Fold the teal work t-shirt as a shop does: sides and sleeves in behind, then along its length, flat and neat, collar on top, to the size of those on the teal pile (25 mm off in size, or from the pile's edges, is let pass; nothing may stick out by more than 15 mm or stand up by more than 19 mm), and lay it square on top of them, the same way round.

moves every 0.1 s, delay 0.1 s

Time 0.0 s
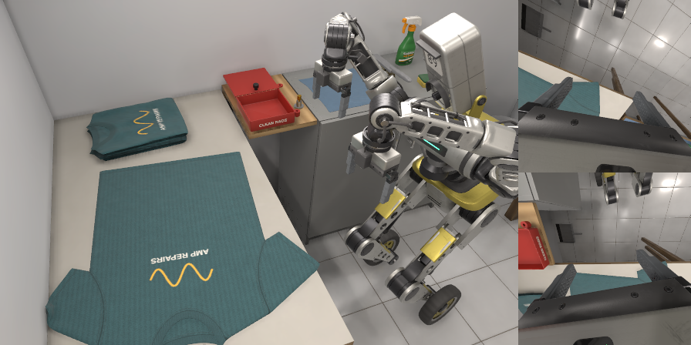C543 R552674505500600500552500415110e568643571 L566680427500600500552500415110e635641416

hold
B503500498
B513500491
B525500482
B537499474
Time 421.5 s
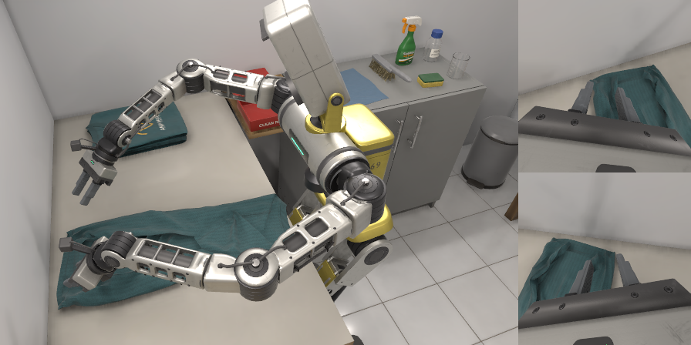C543 R375708450450570449429500570042e451658532 L392709386432570521529501596041e501674359

R524477514505482496500 L530474500498517494500
R524479514505483496500 L530478501498517494503
R523483513505484497500 L528483502497516494500
R522488512505486498500 L525487503497515495500
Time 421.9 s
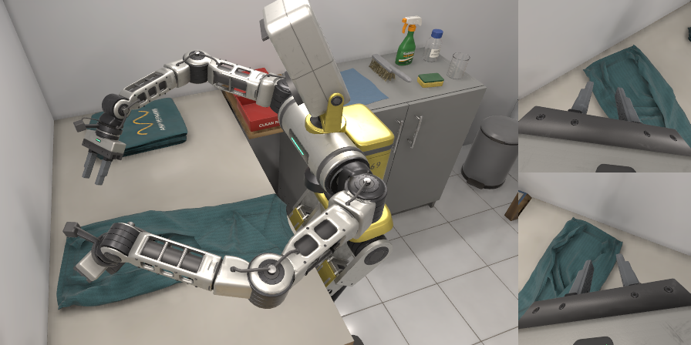C543 R386697456468576444413500549042e453657540 L405698386445577534552500585044e505669354

R519492510504488498500 L520492503498512496500
R515495507503491498500 L515495503498509497500
R510498505503494499500 L510497502499506498500
R506499503502496499500 L506498501500504499500
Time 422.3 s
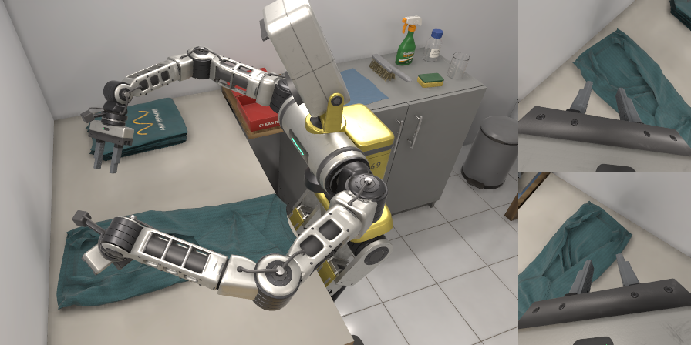C543 R394694460479580444406500534042e455656543 L413694388455581539566500575044e507667352

R503500501
R501500501500500500500
L500501500
R500500500
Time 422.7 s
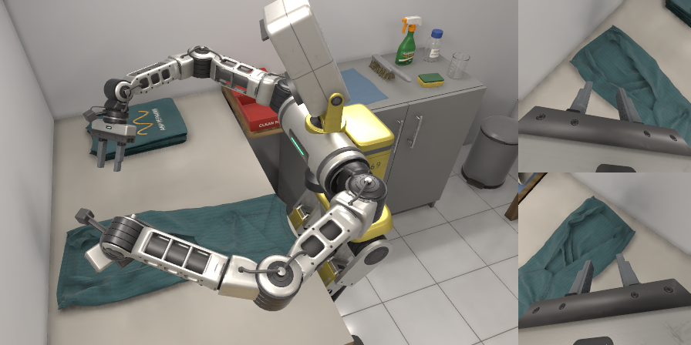C543 R395694461481581444405500532042e455656543 L415694388457581540568500573044e507667352

R500501499500500500503
R499501498500501500500 L500500500
R499501496500503500500
R498501492499506500500
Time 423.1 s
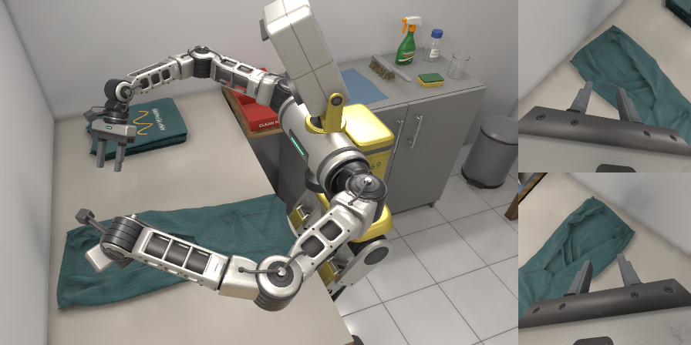C543 R395694460480581444406500533045e455656543 L415694388457581540568500574044e507667352

R498501489499508501503
R497502485498511501500
R496503480498514501503
R496505477498516501500e496489484
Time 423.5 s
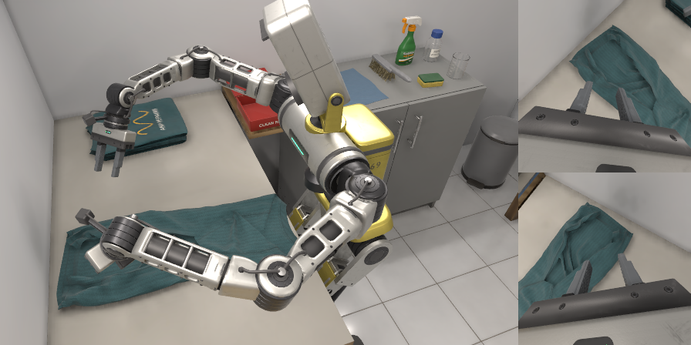C543 R393695454472579446412500547051e454654539 L415694388457581540568500574044e507667352

R496507476498517502503
R495507475497517502500
R495508474497517502500
R496510474498517502500
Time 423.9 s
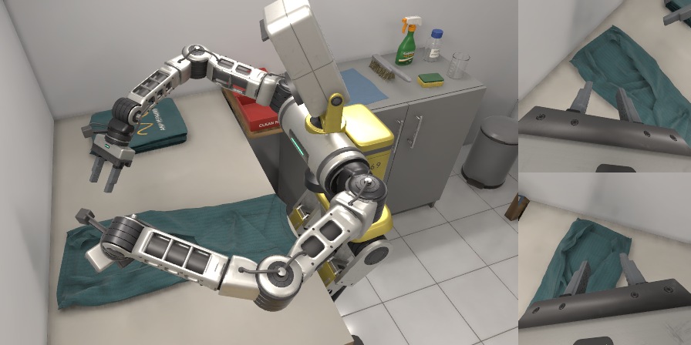C543 R391698443457577453426500567054e452650530 L415694388457581540568500574044e507667352

R496512474498518502504
R495515474497518503500
R495517474497518503500
R496520476498516503500
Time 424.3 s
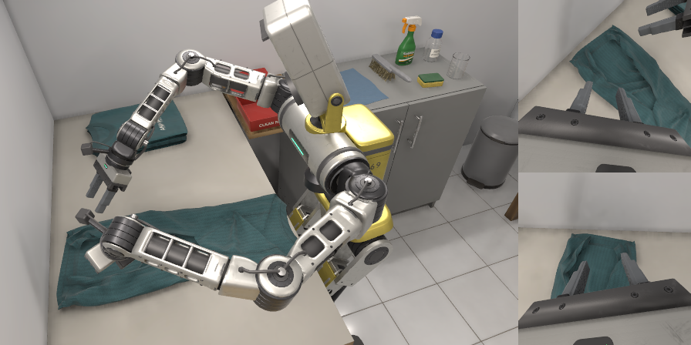C543 R389704432443573464446500584058e449649514 L415694388457581540568500574044e507667352

R496522479498514503500
R496521484498512502500
R497519489499508502503
R498514494500504502500
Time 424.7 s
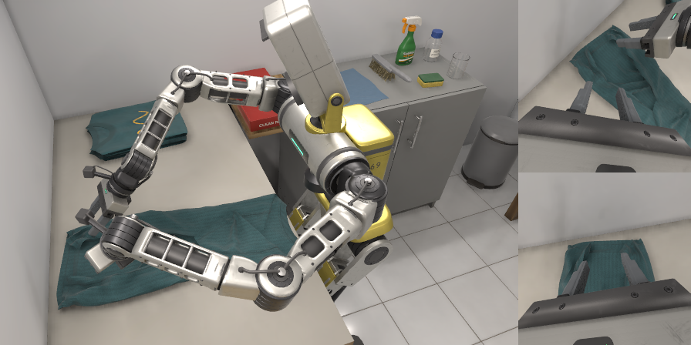C543 R387713423434570474464500593058e449655501 L415694388457581540568500574044e507667352

R499508497500502501500e501501492
R500503499
hold
hold
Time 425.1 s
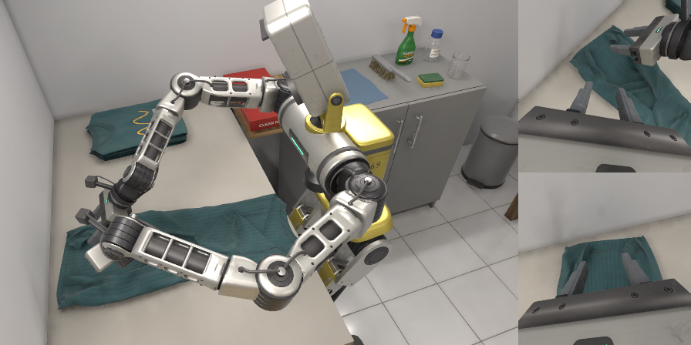C543 R387716422432569476467500594061e449655499 L415694388457581540568500574044e507667352

hold
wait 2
R497504499500501500497
R494510496499502501490
R490518493499503502500
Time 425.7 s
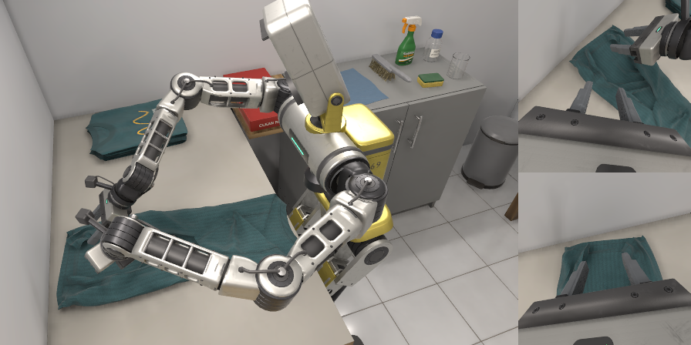C543 R386718422432569477468500595051e449657497 L415694388457581540568500574044e507667352

R487524491499503503496
R486528491499503503500
R487530492499504503500
R489530493499503503500
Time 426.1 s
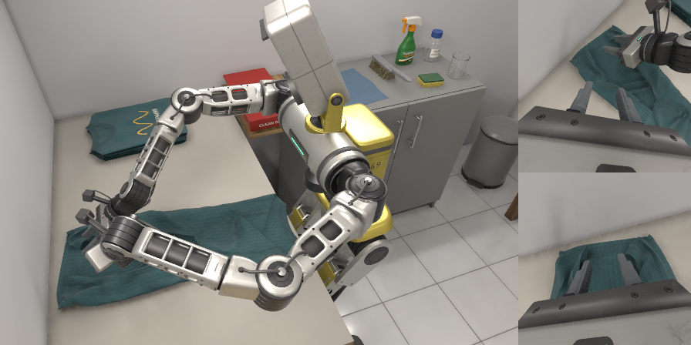C543 R380729418428566479472500596047e450668489 L415694388457581540568500574044e507667352

R492529495500502502500
R495522497
R498514498
R500508499
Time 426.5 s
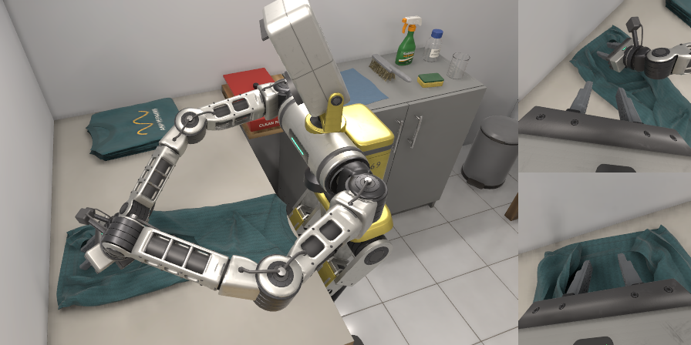C543 R377739416426564481475500597047e452676483 L415694388457581540568500574044e507667352

R500506500
R498502500
R496500500500500500497
R494501499
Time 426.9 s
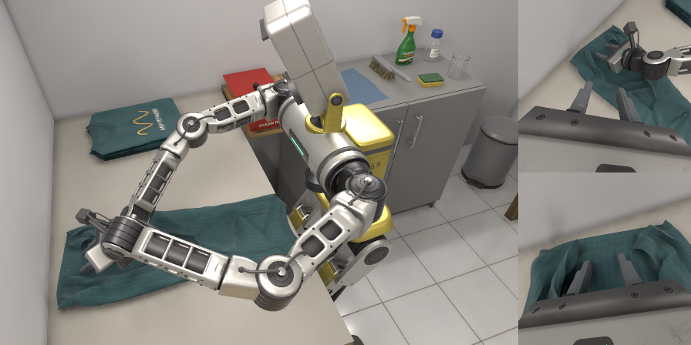C543 R377741416426564481475500597046e453678482 L415694388457581540568500574044e507667352

R494501498
R494500498
R494500499
R496500500
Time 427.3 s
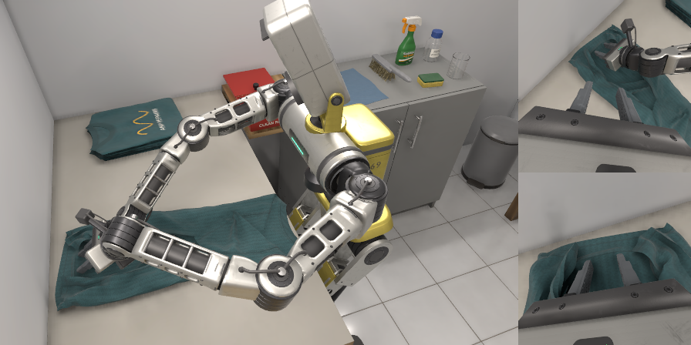C543 R374742415426565481475500597044e454680480 L415694388457581540568500574044e507667352

R498500500500500500503
hold
hold
R500500500500500500497
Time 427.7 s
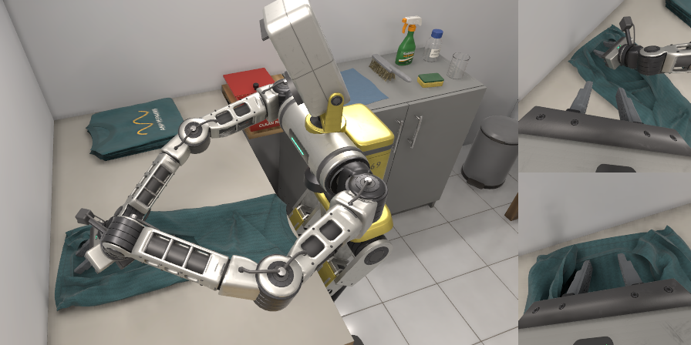C543 R373741415426565481475500597047e454680479 L415694388457581540568500574044e507667352

hold
R500500500
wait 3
R500500500500500500503
hold
